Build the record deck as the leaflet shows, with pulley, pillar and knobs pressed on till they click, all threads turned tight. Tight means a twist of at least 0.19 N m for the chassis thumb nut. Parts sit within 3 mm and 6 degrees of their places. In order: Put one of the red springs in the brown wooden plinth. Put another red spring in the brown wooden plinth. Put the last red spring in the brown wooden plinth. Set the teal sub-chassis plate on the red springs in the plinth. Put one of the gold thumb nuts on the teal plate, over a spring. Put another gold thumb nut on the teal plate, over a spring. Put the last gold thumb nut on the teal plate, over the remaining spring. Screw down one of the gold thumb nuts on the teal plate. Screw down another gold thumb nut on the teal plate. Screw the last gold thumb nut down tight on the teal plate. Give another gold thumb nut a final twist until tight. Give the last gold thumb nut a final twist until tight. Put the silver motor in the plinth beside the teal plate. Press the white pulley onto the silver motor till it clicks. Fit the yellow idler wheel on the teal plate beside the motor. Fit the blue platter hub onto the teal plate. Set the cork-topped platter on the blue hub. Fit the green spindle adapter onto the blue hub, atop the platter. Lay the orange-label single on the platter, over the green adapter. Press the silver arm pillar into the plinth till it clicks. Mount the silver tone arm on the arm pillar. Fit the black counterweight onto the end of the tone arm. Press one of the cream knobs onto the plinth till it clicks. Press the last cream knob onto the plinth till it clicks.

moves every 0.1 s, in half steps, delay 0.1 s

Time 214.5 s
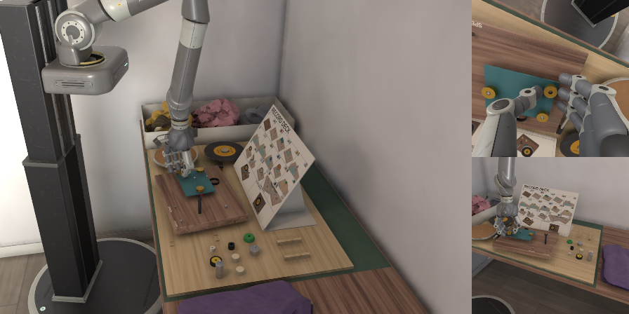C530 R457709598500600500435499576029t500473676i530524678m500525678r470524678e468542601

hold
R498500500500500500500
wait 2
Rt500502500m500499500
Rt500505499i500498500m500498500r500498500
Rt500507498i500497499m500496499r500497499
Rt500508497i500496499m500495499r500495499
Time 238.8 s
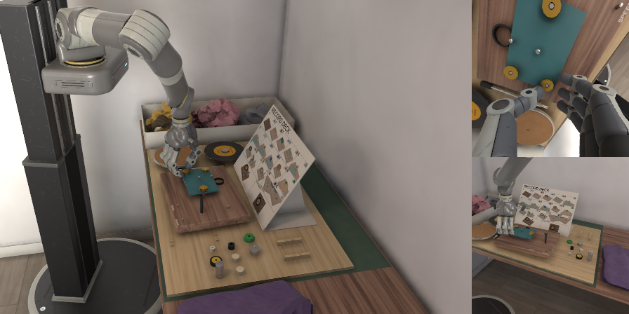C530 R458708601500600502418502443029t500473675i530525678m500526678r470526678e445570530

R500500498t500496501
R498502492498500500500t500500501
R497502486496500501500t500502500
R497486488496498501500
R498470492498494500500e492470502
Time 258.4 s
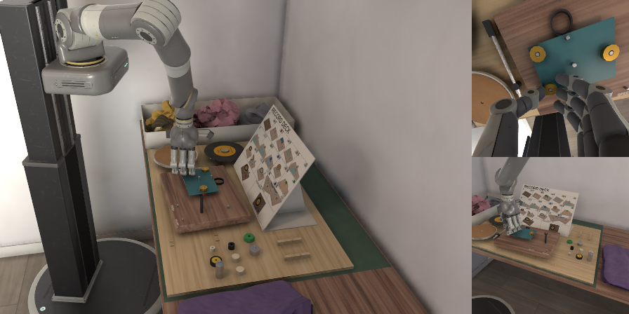C530 R460709600500600500493500400018t500479675i530518677m500520678r470517677e451563538

hold
R502502498t500501500m500499500
R501504496t500499500m500501500r500501500
R503504495498498498500t500498500i500502500m500502500r500502500
Rt500497500i500503500m500503500r500504500
Ri500504500r500504500
R502502498500500500500
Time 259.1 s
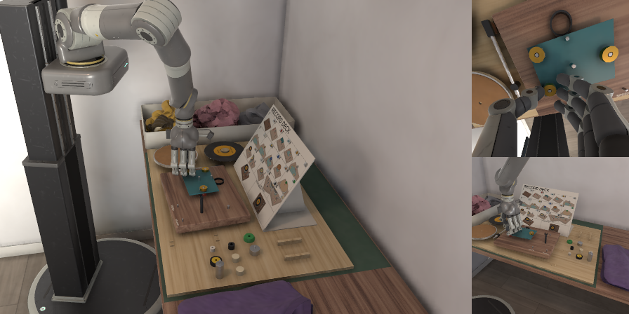C530 R461709599500600500494500400023t500476675i530521677m500523678r470520677e451563538

Rt500499500i500501500m500501500
hold
R500500500500478500500
R500500502500438500500e513484520
R500500502500410500500e516480527
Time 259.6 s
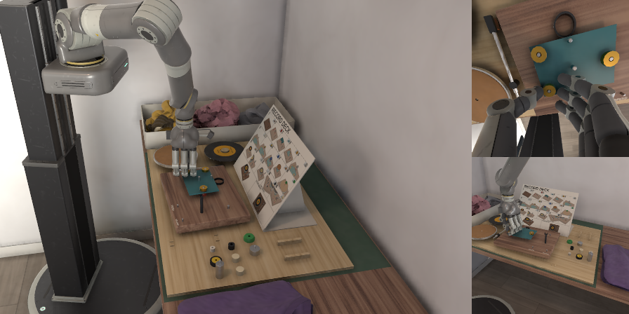C530 R461709599501600500516500401026t500475675i530522677m500524678r470522677e452561540

R500500500500400500500t500501499e517478531
R500500500500400500500e517476533
R500500500500398500500e515478532
R500500502500396500500
R500500500498396500500e522474546
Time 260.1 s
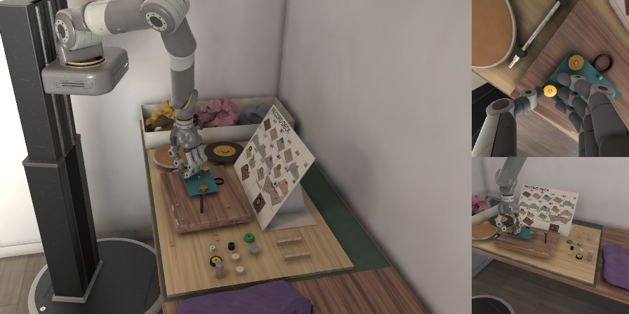C530 R461709599501600500586500448025t500475675i530522677m500524678r470522677e456556547

R500500500498396500500t500500501e520476545
R500500500500396500500i500501500r500501500
R500500500500398502500t500499501i500502501r500502501e518474555
R500498502500398500500
R500498502500396500500e518476562
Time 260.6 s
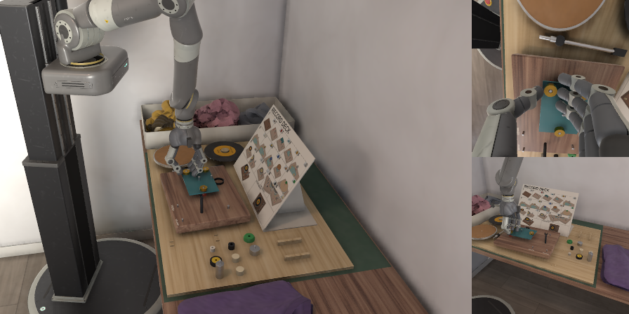C530 R461709599501600501585499552026t500475676i530523678m500524678r470523678e462548563

R498500500498396500500t500499500
R500500500498396500500m500501500r500501500e517482568
R500500500500396500500
R500500500500396500500t500499500
R500500500498396500500i500501500
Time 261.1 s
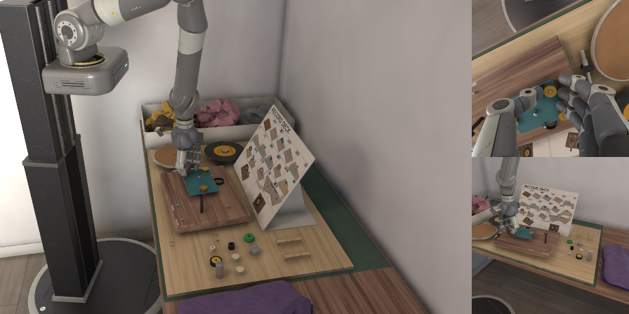C530 R461709599500600501502499600027t500474676i530524678m500525678r470524678e466543580

R500500500498396500500e508492554
R498500500500398500500
R498500498500414500500
R500500500500454500500
hold
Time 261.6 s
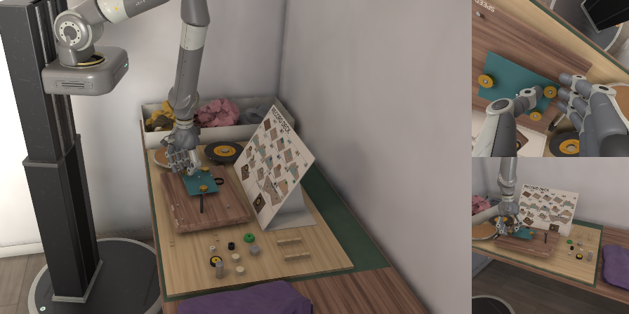C530 R460709599500600500430500572028t500473676i530525678m500525678r470524678e467542589

hold
hold
Rt500505500i500495500m500495500r500495500
hold
Rt500501500i500499500m500501500r500499500
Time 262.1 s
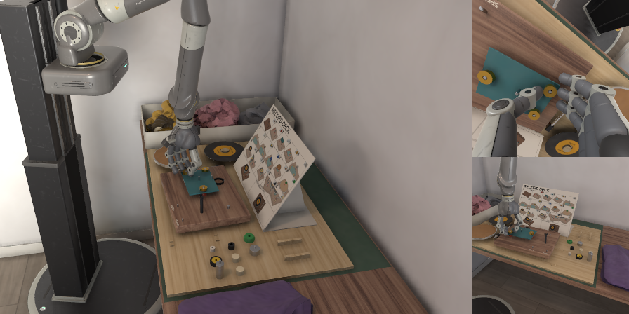C530 R461709600500600500430500571024t500475676i530523678m500523678r470523678e467542590

Rt500503499i500499499m500499499r500499499
Rt500505498i500499499m500498499r500498499
Rt500507498i500497499m500496499r500497499
hold
Rt500506498m500496499r500498499
R498500500500514500500i500498500r500498500
R498500500500552500500
R498500500500584500500
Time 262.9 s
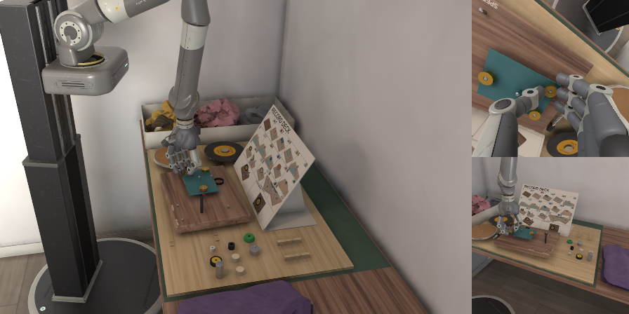C530 R461709599500600500433500574020t500479675i530519677m500522677r470518677e467542590

R498500500500598500500t500503499
R500502500500604502500t500502500i500501500m500497500r500501500
R500504500500606502500
R502502500500604500500e491514439
R500502500500604500500
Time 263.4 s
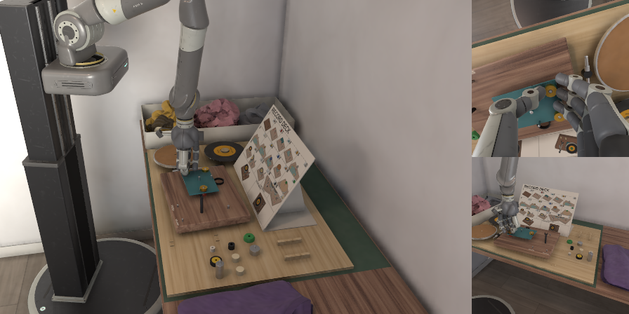C530 R461709599500600500526500597019t500479675i530518677m500521678r470518677e465543578

R498502500502606500500
R500502500500606500500e483526422
R500502498500604500500m500496498r500499500
R502502498500604498500
R500502500500606498500e480530435
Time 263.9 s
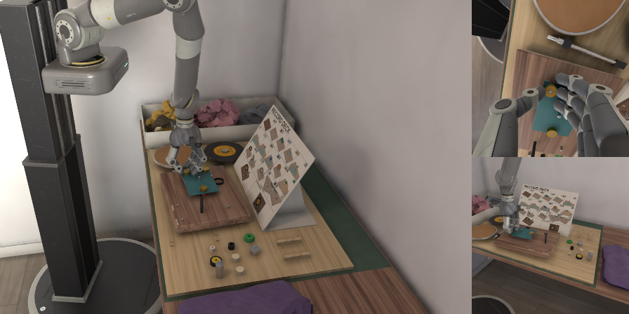C530 R461709599500600500595500531020t500479675i530519677m500522678r470518677e461549560

R500502500502606500500m500495499
R502502500502606500500t500503499e478530445
R502502498500604500500e479530451
R500502498500604500500
R502504500500602498500e481530459
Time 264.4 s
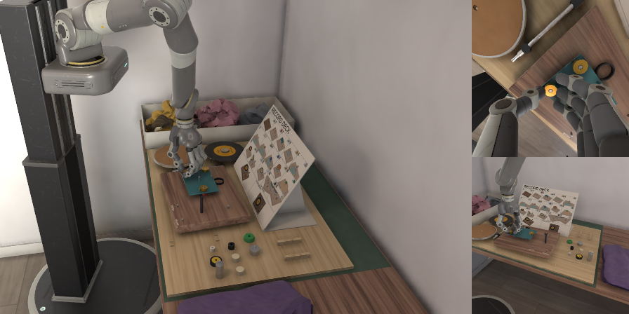C530 R460709599500600500583500445019t500479675i530519677m500521678r470517677e457555549

R502504502500600498500e481532461
R502502500500600500500e483528467
R500502498500596500500e483526471
R503504497500562498500
hold
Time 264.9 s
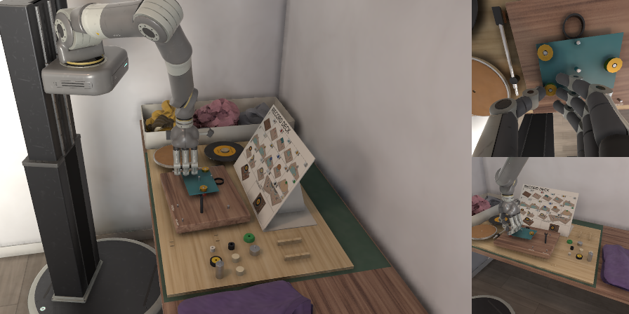C530 R460709600500600500503500400018t500479675i530519677m500521678r470517677e452562539

hold
R502504498498500500500
hold
hold
R500500500500500500500
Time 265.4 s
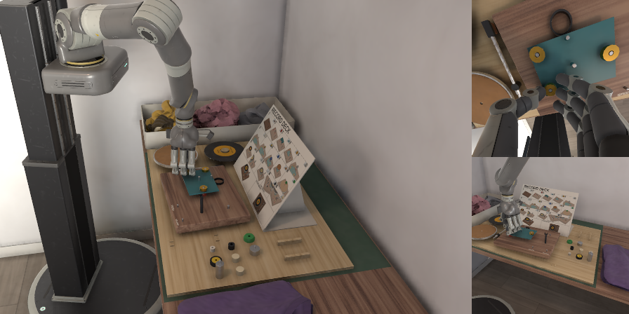C530 R460709600500600500493500400018t500479675i530519677m500520678r470517677e452562539

hold
hold
Ri500499500
R500500500500500500500t500502500
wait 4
Rt500501500m500498500
R502504498500498500500t500499500m500499500
R503504497t500498500i500502500m500502500r500502500
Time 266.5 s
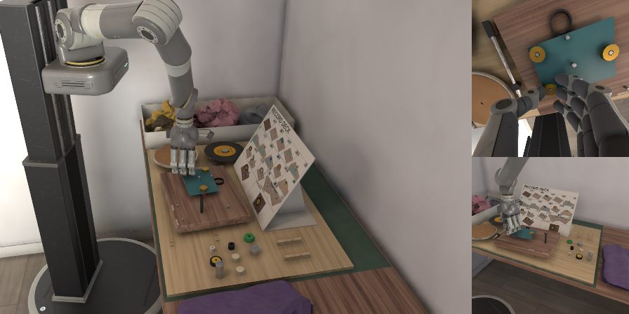C530 R460709600500600500493500400018t500479675i530518677m500520678r470517677e451562539

Rt500497500i500503500m500503500r500503500
R502504498t500497500i500504500m500504500r500504500
hold
Rt500498500m500501500
hold
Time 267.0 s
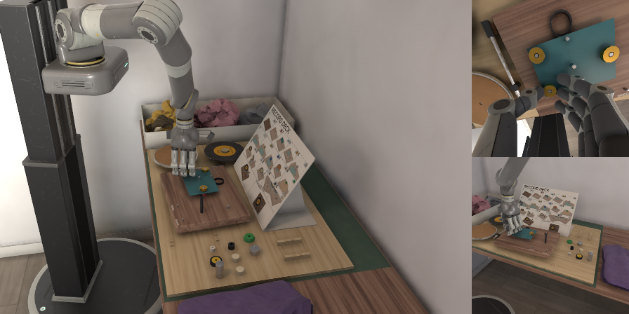C530 R461709599500600500493500400025t500475675i530521677m500524678r470521677e452562539

R500500500500478498500
R500500502500436498500e513484520
R500498502500408500500e517478529
R500498502498402500500e517478529
R500500500500400500500i500501500r500502500
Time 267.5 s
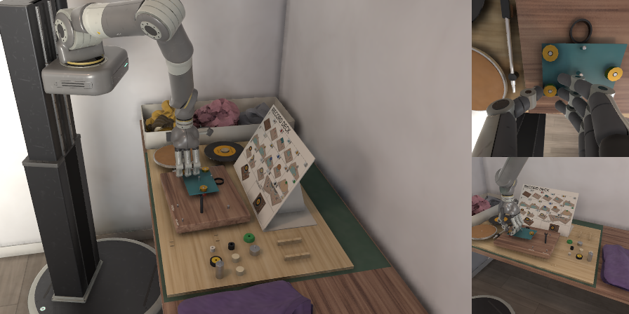C530 R461709599501600500543500409026t500474676i530522677m500524678r470521677e455558544

R500500500500398500500i500502501e519474539
R502500500500396500500t500499500r500502501e517476539
R500500500500396500500i500502501r500502501e517476541
R500500500500396500500e519474547
R500500500498396500500e522474555
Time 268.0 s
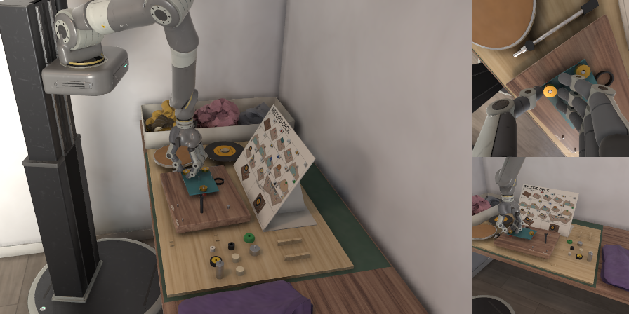C530 R461709599501600501597499475027t500474676i530524678m500524678r470524678e458553552

R500500500498396500500e521474557
R500498500500396500500
R500500500500396500500e518476564
R498500500498396500500e516480566
R500500500498396500500
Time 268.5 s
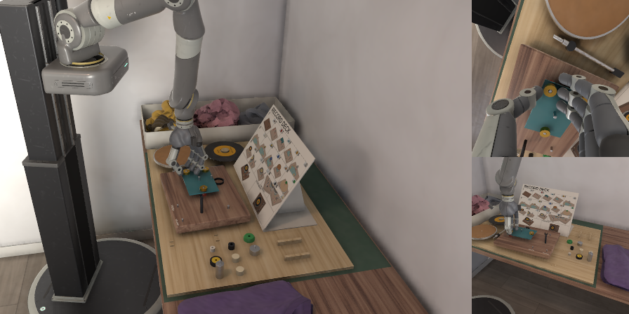C530 R461709600501600501573499568027t500473676i530524678m500524678r470524678e464546568

R500500502500396500500e512484565
R500500500500396500500e511488559
R500500498498398500500e510490555
R500500500498398500500
R498500500498398500500
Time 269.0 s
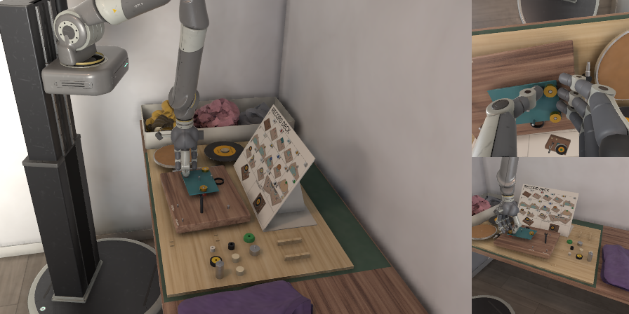C530 R461709600500600501482499598027t500473676i530524678m500524678r470524678e467542584

R498500500500412500500
R500500500500454500500
hold
hold
hold
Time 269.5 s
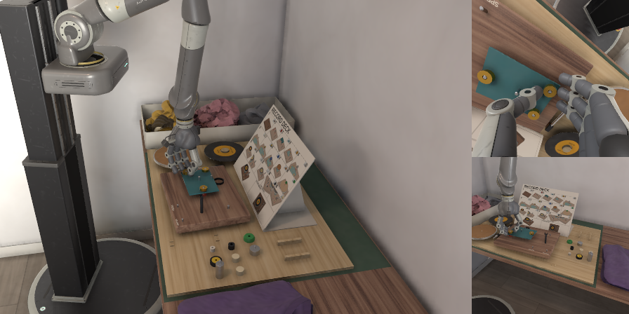C530 R461709600500600500429500571027t500473676i530524678m500524678r470524678e468542592

Rt500501500i500499500r500499500
Rt500503500i500498500m500499500r500498500
Rt500501500
Ri500499500r500499500
Rt500503499i500498499m500498499r500498499
Rt500500501i500499500m500501500r500499500
Rt500502500i500499500m500499500r500499500
Rt500505499i500498500m500498500r500498500
Rt500507497i500497499m500497499r500497499
Ri500497499r500497499
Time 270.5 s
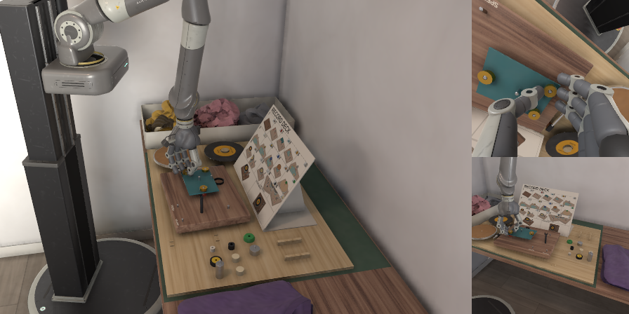C530 R461709600500600500430500571022t500477676i530521678m500522678r470521678e468542592

Rt500506498i500497499m500496499r500497499
hold
R498500500500514500500
R498500500500552500500
R498500500500584502500i500499500r500499500
R498500500500598502500t500502500i500500501m500498500r500500501
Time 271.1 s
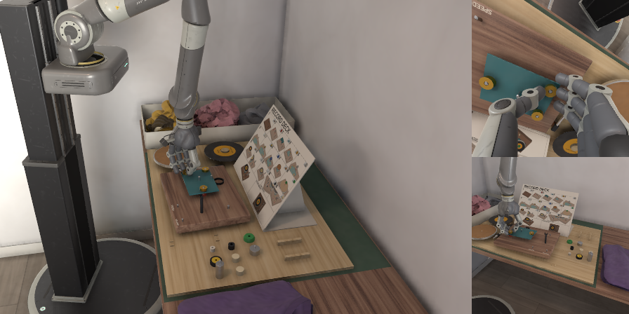C530 R461709600500600500444500583019t500479675i530518677m500521677r470518677e467542591

R498502502500604500500
R498502500500606500500e493512440
R500502500502606500500
R500502500502606500500t500503499m500497499
R500502500500606500500e487520433
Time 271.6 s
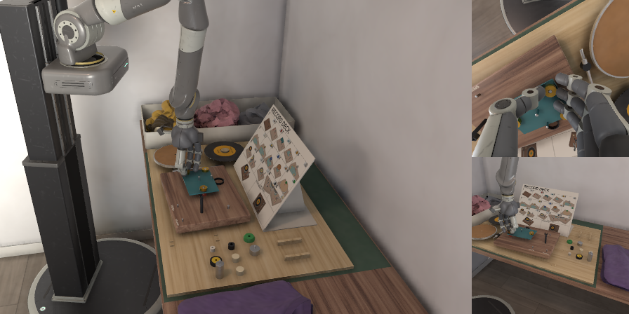C530 R461709599500600500545500589020t500478675i530518678m500522678r470518678e465544575

R502502500500606500500
R502502500500604500500e482526428
R502502500500606500500r500499500
R502502500500606498500
R502502498500606498500e478532435
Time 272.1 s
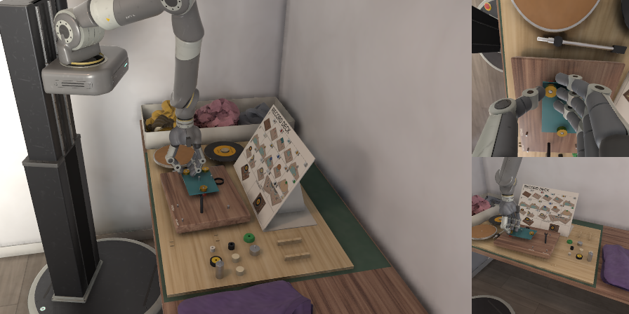C530 R461709600500600500600500509020t500479675i530518678m500522678r470518678e461550559

R500502498502606498500
R502502498502606498500t500502500e478530447
R500502500500606500500e480530453
R502502500500602500500
R502502498500600500500i500499500e479528460
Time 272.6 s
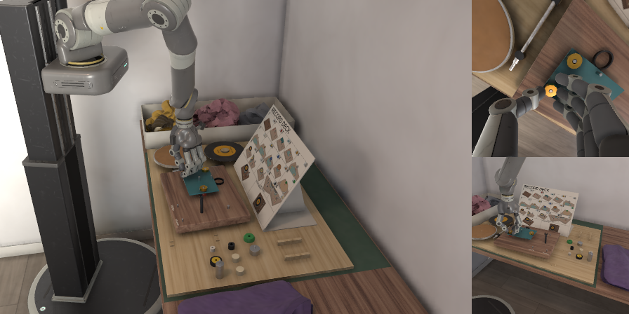C530 R460709600500600500569500427019t500479675i530518678m500522678r470517678e456556547

R500502498500602500500m500495499
R500502498500596498500t500503499m500496499e483528469
R504504499500562498500
R503504497500524500500t500502500
Rt500501500i500501500m500498500r500501500
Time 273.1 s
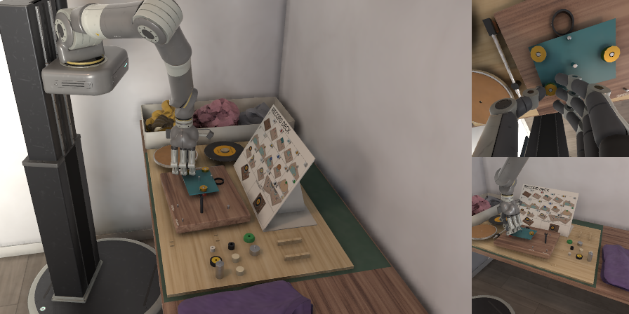C530 R460709600500600500491500400018t500479675i530517678m500521677r470517678e452562539

Rt500500501
R500500500500500500500
hold
Rt500501500
hold
R500500500
hold
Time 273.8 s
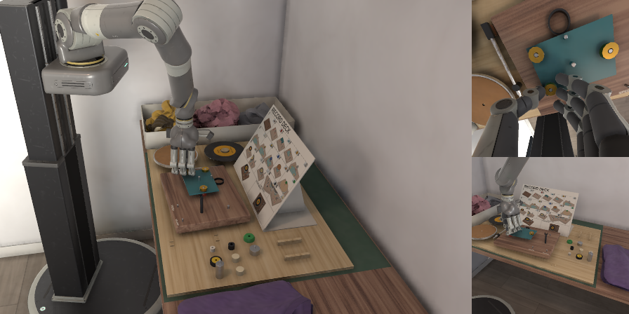C530 R460709600500600500490500401019t500478676i530518678m500521678r470518678e452562539

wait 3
Rm500499500
Rt500501500m500500501
Rt500498500i500502500m500502500r500502500
Rt500497500i500503500m500503500r500503500
Rt500495500i500505500m500504499r500505500
Rt500494500i500506500m500505500r500506500
Ri500505500m500502500r500505500
Rm500501500
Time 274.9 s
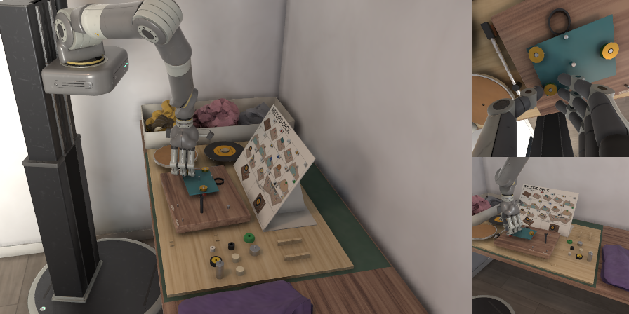C530 R460709600500600500490500401030t500473676i530524678m500526678r470524678e452562539

Ri500502500
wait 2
R502502500
R503494497
R502476498
R500466500
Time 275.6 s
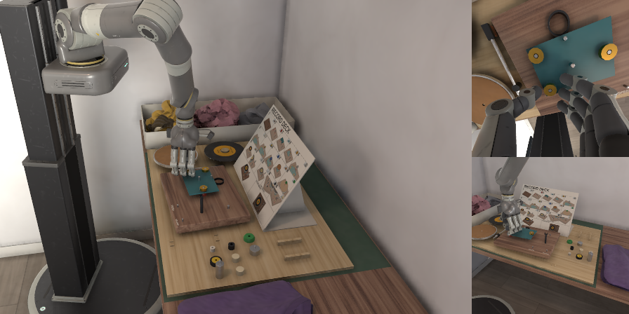C530 R461707599500600500490500401031t500471676i530526678m500526678r470525678e451559540

R498474500498498498500
hold
R502506500500500500500
R500512500e501516494
Re499512494
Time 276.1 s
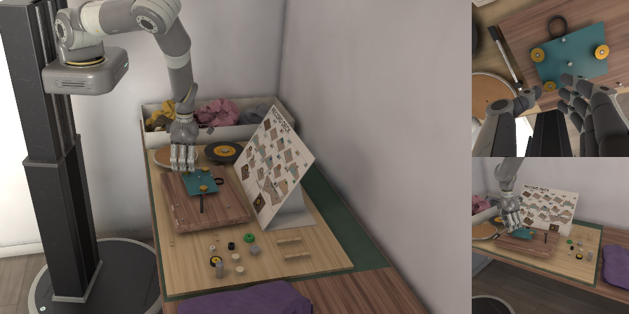C530 R461705599500600500491500400031t500471676i530526678m500526678r470525678e451557540

R500502500
hold
hold
Rt500497501i500505502m500503501r500506502
Rt500482506i500525505m500519505r500525505
Rt500458506i500566498m500542505r500560501
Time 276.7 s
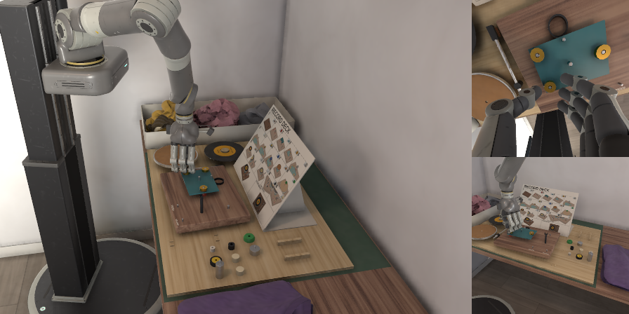C530 R461705599500600500491500400034t500470677i530529679m500527679r470529679e451558540

Rt500444500i500577488m500555500r500576489
Rt500455496i500565480m500547495r500567479
Ri500535483r500543478
Rt500484495i500516489r500521485
Rt500491497i500512490r500511491
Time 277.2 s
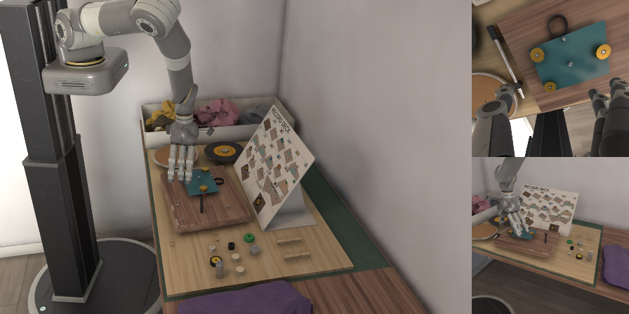C530 R461705599500600500490500400151t500414679i530615665m500589679r470618663e451558540

hold
R500496500498508500500t500506499i500506495m500492500
R500492500496520501500t500511500m500488500
R500498502494528501500t500510499m500489499
R500512502494530501500t500509499m500490499e514516509
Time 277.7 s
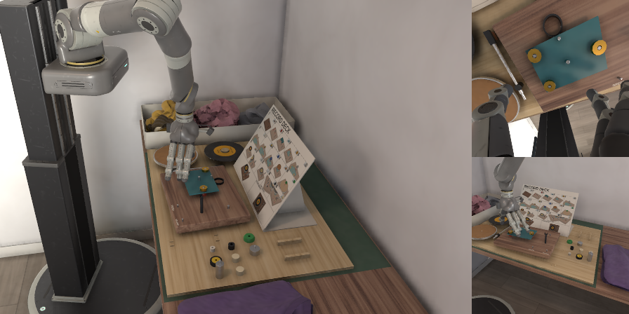C530 R460704599500600497478497403138t500418677i530625657m500579678r470621660e452557542

R500520500496524501500t500508499m500489500e513522505
R500518500498512500500t500507499m500488500e509522502
R500512500t500507499m500488500e504516499
Rt500507500m500488500
R500502500t500507500m500488500
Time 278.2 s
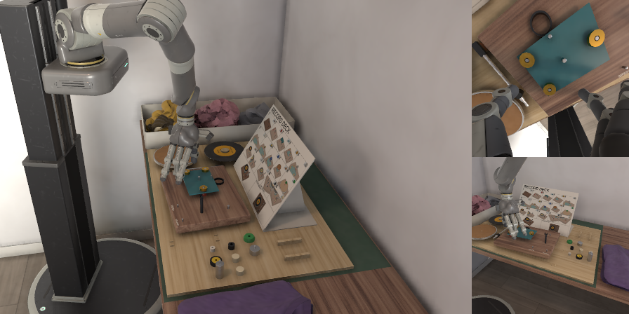C530 R460708600499600495467495406113t500427676i530625657m500564678r470621660e454561542

Rt500508500m500488500
Rt500509500m500488500
Rt500510500m500488494
Rt500510500m500488489
Rt500510500m500487483
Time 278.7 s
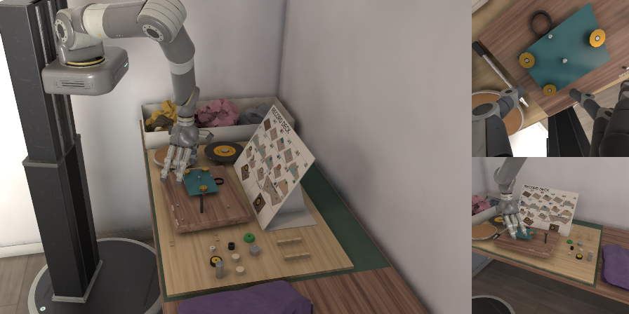C530 R461708599499600495467495406079t500440676i530625657m500542673r470621660e454562542

Rt500510500m500489487
Rt500509500m500489493
Rt500512492m500490498
Rt500512488m500495500
Rt500512485m500496500
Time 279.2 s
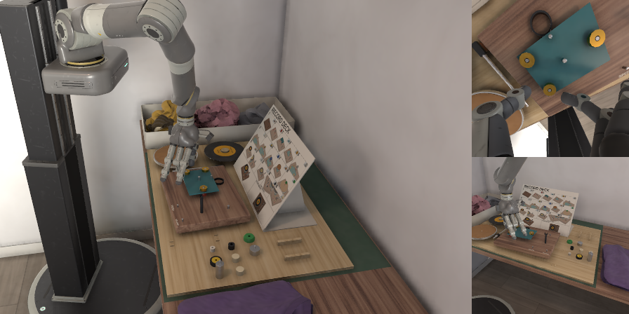C530 R461708599499600495467495406047t500456670i530625657m500526660r470621660e454561542

Rt500512488
Rt500509492
Rt500507497
Rt500505499
Rt500498503m500499500
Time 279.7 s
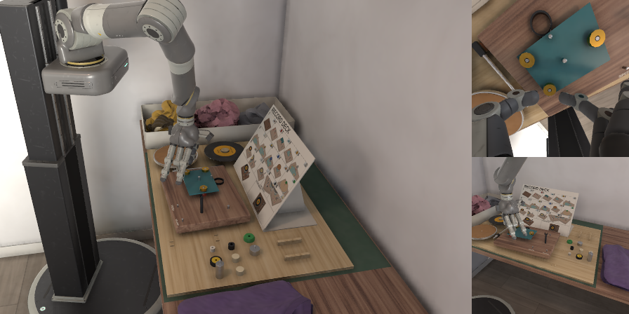C530 R461708599499600495467495406032t500469657i530625657m500525660r470621660e454561542

R500502500t500504501m500499500r500505496
R500508500t500503500m500500499
R500514500m500501500r500503497
R500518500500502502500
R500518500
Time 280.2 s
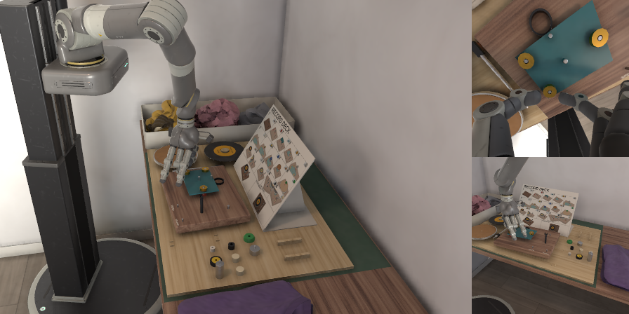C530 R461710599498600495467495406029t500472658i530625657m500524660r470625657e455563542

R500518500
R500516500
R498510500
hold
R500500500
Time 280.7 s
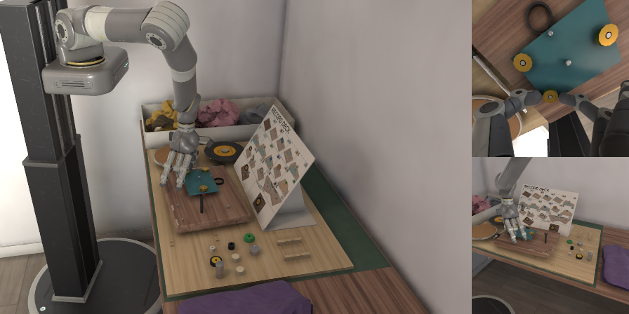C530 R460714600498600495466495406029t500473658i530625657m500525660r470625657e456567542

hold
Rt500503500m500496500
Rt500504500m500495500
Rt500504500m500495500
Rt500504500m500501500
Rt500501499i500499501m500495498r500499501
Rt500508495i500494505m500484491r500494505
Rt500514491i500493506m500473484r500493506
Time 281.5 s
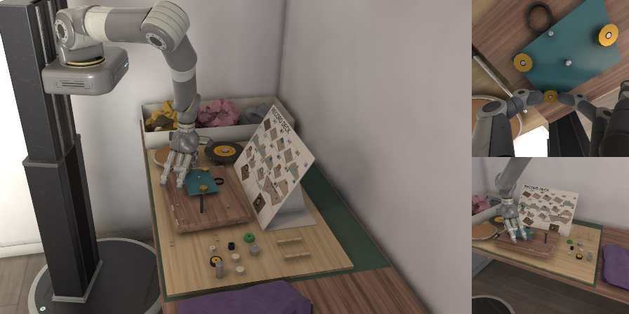C530 R461714600498600495466495406022t500476658i530624657m500522660r470624657e456567542

Rt500516490i500493506m500472482r500492506
R500498502500504500500t500517491i500492506m500472484r500492506
R500498502500524500500i500492506r500492506e494508489
R500498502500546500500i500492506r500492505
R500500502500558500500i500492505m500472483r500492505
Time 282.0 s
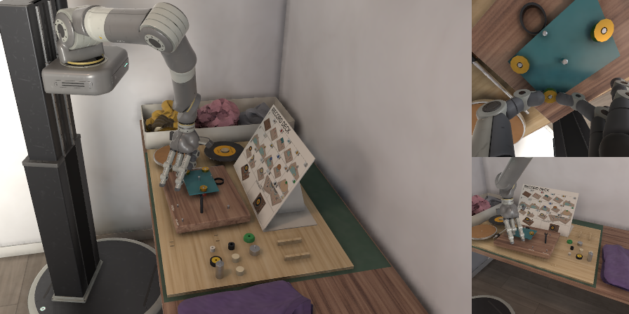C530 R460714599497600496450495413018t500478657i530612667m500519659r470611667e455568541

R500500502500560500500i500492505r500492505e488510482
R500500500500560500500i500493504r500492505
R500500500500556500500i500492504r500492505
R500500500500538498500r500492504e491508488
R500500500500518498500i500494503
